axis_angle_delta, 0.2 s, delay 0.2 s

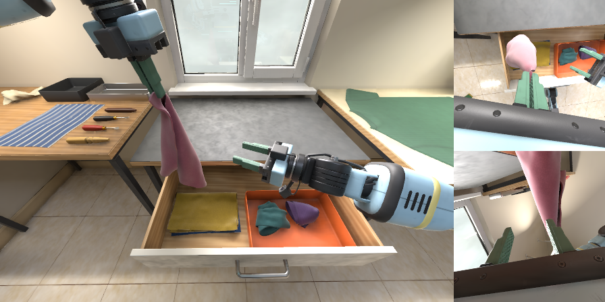R 544 -43 323, 46 88 -8, -89 46 0, 55. L 563 148 487, 11 -14 -98, -29 -95 10, 3. Base. Head 0 43. Camera 241 0 612, 73 0 -68, 0 -100 0

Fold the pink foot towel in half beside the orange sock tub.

right position: -0.5 0.6 -0.5; rotation: 0.01 0.41 0.91 1.3
left position: 0.2 0.2 0.0; rotation: 0.39 -0.12 -0.91 16.9; gripper: 0.0
base: 0.0 0.0 0.0
